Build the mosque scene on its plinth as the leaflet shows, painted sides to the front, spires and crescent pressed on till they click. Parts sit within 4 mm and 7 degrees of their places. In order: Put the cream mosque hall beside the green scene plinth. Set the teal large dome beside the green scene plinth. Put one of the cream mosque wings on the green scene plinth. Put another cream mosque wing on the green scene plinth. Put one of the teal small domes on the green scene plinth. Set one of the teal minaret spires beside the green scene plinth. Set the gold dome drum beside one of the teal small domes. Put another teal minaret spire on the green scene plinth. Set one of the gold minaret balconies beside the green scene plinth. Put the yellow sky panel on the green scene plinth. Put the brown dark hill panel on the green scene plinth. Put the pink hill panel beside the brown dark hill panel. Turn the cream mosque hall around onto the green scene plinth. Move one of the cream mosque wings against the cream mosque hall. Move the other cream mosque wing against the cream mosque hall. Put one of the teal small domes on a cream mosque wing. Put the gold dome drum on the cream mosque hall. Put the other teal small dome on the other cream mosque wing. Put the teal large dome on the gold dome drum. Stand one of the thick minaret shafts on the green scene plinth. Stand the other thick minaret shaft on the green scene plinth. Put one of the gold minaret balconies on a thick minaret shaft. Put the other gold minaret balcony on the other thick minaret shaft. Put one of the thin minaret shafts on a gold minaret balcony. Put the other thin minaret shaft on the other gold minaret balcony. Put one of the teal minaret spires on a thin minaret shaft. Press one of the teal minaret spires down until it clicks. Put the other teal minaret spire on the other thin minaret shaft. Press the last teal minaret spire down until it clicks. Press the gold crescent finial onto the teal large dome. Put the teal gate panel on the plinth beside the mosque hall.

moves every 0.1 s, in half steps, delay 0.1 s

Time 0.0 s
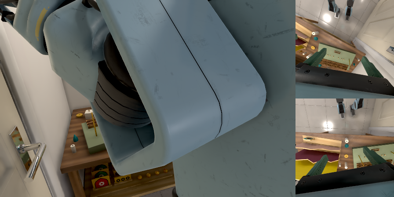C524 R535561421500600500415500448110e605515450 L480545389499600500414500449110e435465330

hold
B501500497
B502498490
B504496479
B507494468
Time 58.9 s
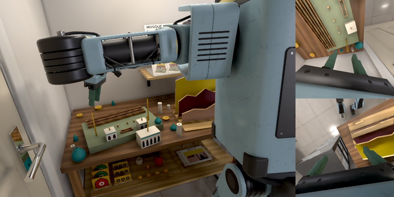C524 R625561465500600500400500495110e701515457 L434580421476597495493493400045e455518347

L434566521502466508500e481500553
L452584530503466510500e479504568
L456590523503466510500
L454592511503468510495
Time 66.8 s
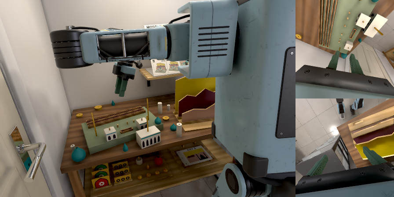C524 R625561465500600500400500495110e701515457 L464573434471594482553500415033e450516371

L490434575500538500500
L491436577500538500500
L491436577500536500500
L491436577500536500500
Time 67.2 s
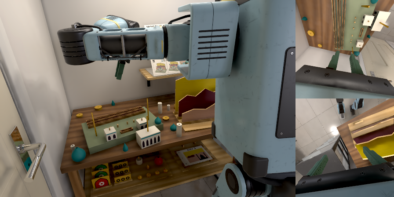C524 R625561465500600500400500495110e701515457 L462557452468594491524499403033e450515386

L491434577503536501500
L491436577503536501500
L491436577500538500500e513478554
L493436576500538500500
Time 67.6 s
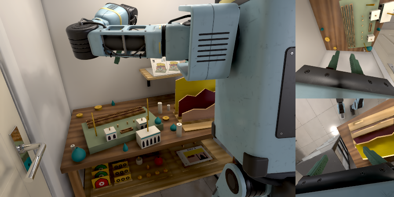C524 R625561465500600500400500495110e701515457 L460545467467594500500500400033e451513395

L493434576501536502500
L493436576501536502531
L493436576500536500500
L493434576502538499500
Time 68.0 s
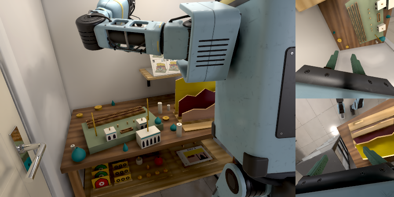C524 R625561465500600500400500495110e701515457 L459529486468594510469499405054e457506411

L493434576503538501500
L494440571501534502500
L494448562501528502500
L496464543501520502500
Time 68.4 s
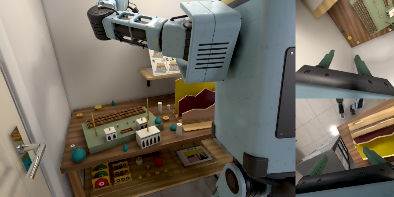C524 R625561465500600500400500495110e701515457 L457516501472594517446500416064e464500423

L499484519
hold
hold
hold
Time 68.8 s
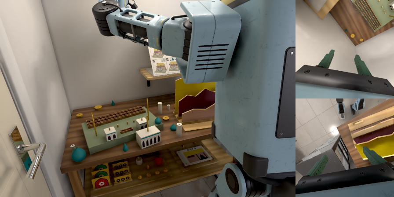C524 R625561465500600500400500495110e701515457 L457514503472594519443500418064e465498424

B500501500
B499506500
B498512501
B496519501
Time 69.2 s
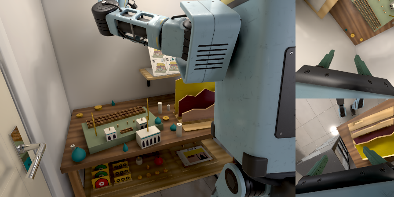C524 R623561465500600500400500495110e698515457 L456513503472594519443499418064e463498424

B495524501
L495502498 B494529502
B494532502
B494534502
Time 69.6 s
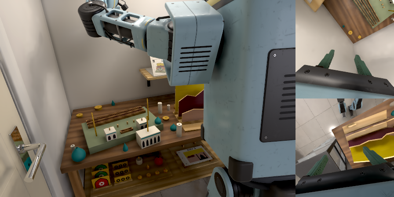C524 R610561462500600500400500494110e686515454 L442514499472594519444500417064e451498420

B494534502
B493534502
B494533502
B494530501
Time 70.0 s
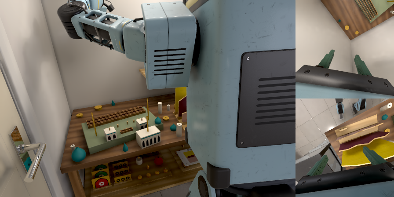C524 R595561458500600500400500493110e671515451 L427514494472594519444500417064e436498416

B495526501
B496522501
B497516501
B498510501
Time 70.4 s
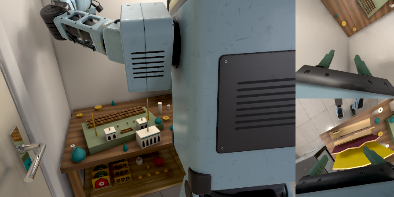C524 R585561456500600500400500493110e661515449 L416514491472594519445500417064e426498413

hold
hold
L504504503 B500500500
L500530504
